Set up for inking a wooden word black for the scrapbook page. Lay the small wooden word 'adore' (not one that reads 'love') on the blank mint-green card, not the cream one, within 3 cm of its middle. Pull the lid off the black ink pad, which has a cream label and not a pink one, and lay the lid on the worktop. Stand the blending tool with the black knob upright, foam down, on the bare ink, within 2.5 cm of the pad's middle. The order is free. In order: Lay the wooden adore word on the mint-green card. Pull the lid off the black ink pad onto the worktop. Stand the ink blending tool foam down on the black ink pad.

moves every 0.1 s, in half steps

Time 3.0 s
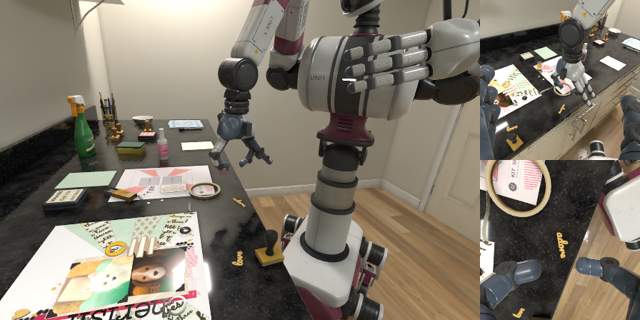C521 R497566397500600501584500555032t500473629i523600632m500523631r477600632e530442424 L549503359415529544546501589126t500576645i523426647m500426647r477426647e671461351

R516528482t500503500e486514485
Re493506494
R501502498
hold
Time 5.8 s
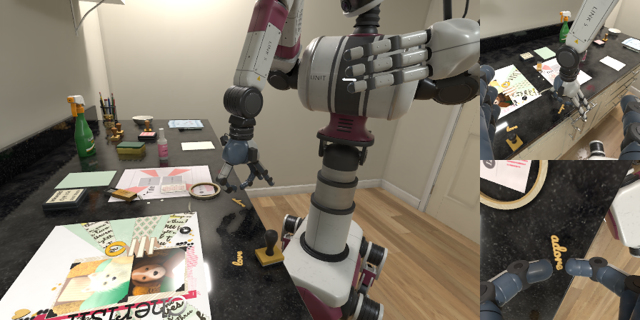C521 R500580393499600499580501560011t500484629i523600631m500512630r477600631e523450417 L549503359415529544547501588126t500576645i523426647m500426647r477426647e671461351

R500476500t500504501m500496501
R500490500t500504500m500495500
Rt500504500m500495500
Rt500504500m500495500
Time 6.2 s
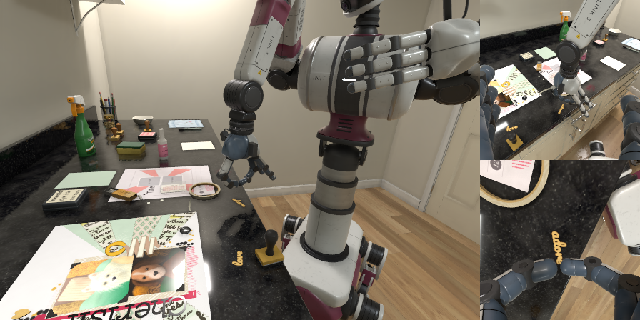C521 R500577394499600500580501560001t500488629i523602629m500507631r477602629e525448418 L549503359415529544547501589126t500576645i523426647m500426647r477426647e671461351

Rt500491500m500511500
Rt500487500m500516500
hold
hold
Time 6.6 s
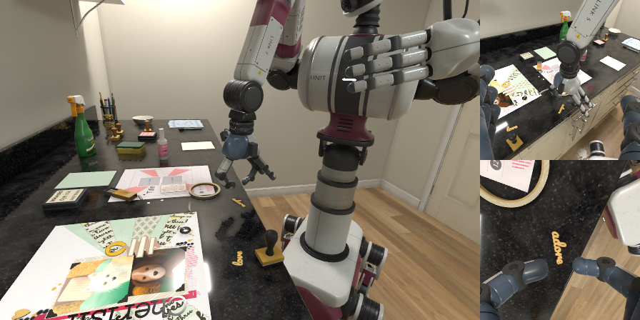C521 R500577394499600500580501560025t500478629i523602629m500521631r477602629e525448418 L549503359415529544547501589126t500576645i523426647m500426647r477426647e671461351

hold
hold
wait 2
R500496500
R500488500
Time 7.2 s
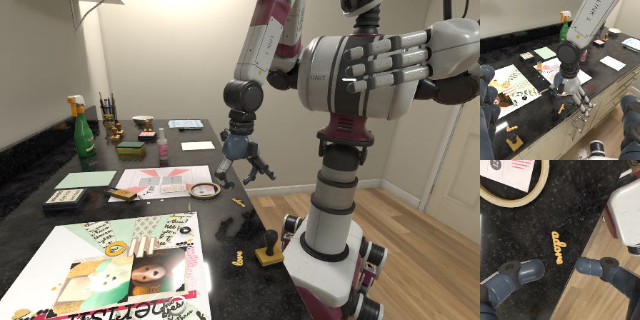C521 R500577394499600500580501560029t500476629i523602629m500523631r477602629e525447418 L549503359415529544547501589126t500576645i523426647m500426647r477426647e671461351

R500482500
R500480500
R500484500
hold
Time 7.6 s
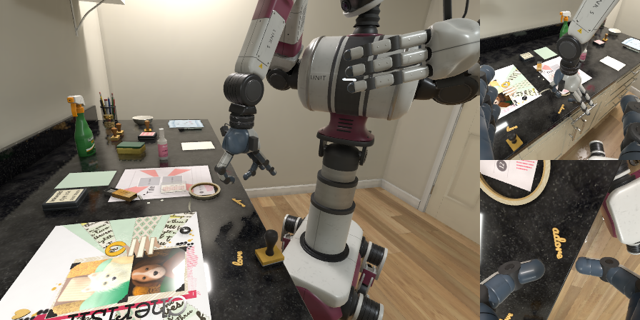C521 R500573394499600500580501560029t500476629i523602629m500523631r477602629e528445420 L549503359415529544547501589126t500576645i523426647m500426647r477426647e671461351

hold
hold
R498516499
R499534498500498500500
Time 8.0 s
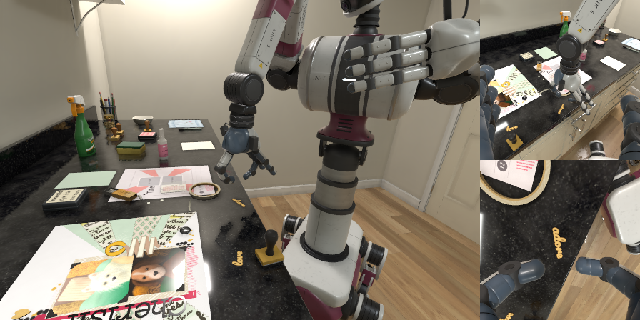C521 R500574394499600500580501560029t500476629i523602629m500523631r477602629e527446420 L549503359415529544547501589126t500576645i523426647m500426647r477426647e671461351

R499552498500496500500
R499558498500494500500
R499552498
R499538498
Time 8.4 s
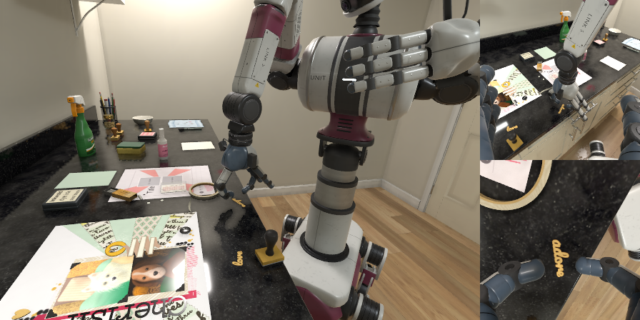C521 R499585393500600500578500562029t500476629i523602629m500523631r477602629e521453414 L549503359415529544546501589126t500576645i523426647m500426647r477426647e671461351

R500528500500500500500
R500520500
R500512500
hold
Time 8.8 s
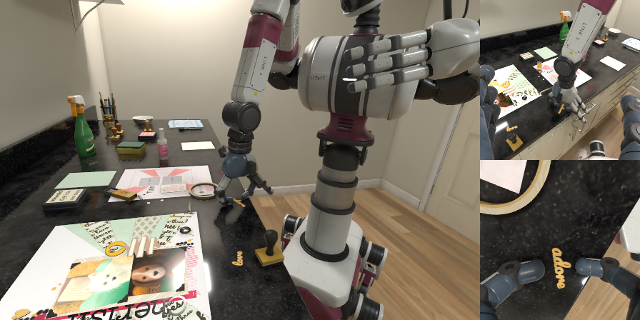C521 R499589393500600500578500562029t500476628i523602629m500522630r477602629e519456412 L549503359415529544547501589126t500576645i523426647m500426647r477426647e671461351

hold
Rt500505501m500497501
Rt500506501m500496501
hold
Rm500496501
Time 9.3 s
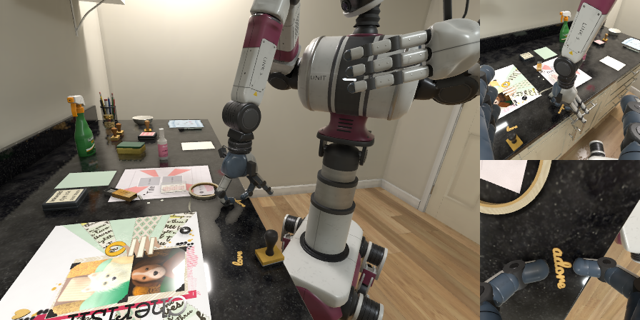C521 R499589393499600500578501562022t500481628i523602629m500520630r477602629e519456412 L549503359415529544547501589126t500576645i523426647m500426647r477426647e671461351

Rm500496501
Rm500496501
Rt500497501m500496501
Rm500496501
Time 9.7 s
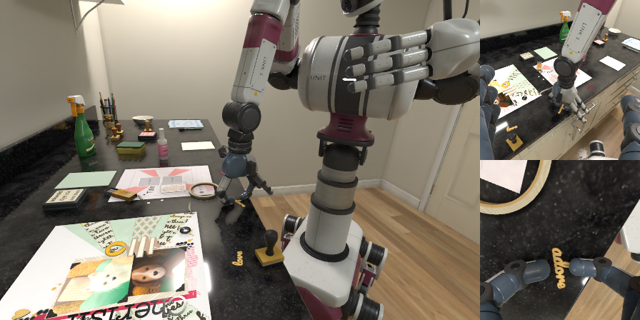C521 R499589393500600500578501562018t500481628i523602629m500516630r477602629e519456412 L549503359415529544547501589126t500576645i523426647m500426647r477426647e671461351

Rm500496501
Rt500498501m500496501
Rm500496501
Rm500496501
